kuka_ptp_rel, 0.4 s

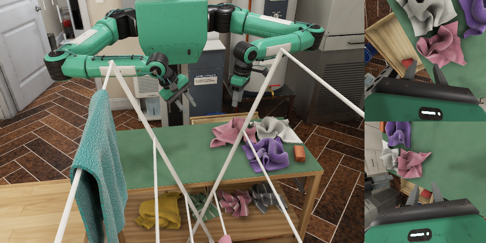R joints 81 31 -86 109 91 -63 55, 519 23 987, -2 51 -86, 34 -81 -48, 33. L joints 75 59 -80 126 -95 88 122, 452 232 959, -2 -9 -100, 82 -57 3, 44. Torso joints 651. Base. Camera 1498 -81 1531, -85 7 -53, 10 99 -4

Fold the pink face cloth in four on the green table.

R: PTP_REL {A1 1.09, A2 -3.06, A3 -1.59, A4 -3.60, A5 -1.48, A6 -3.01, A7 -12.95}
R: GRIP(36.2)
L: PTP_REL {A1 1.39, A2 -0.93, A3 -1.04, A4 -4.32, A5 -0.01, A6 0.46, A7 4.79}
L: GRIP(41.3)
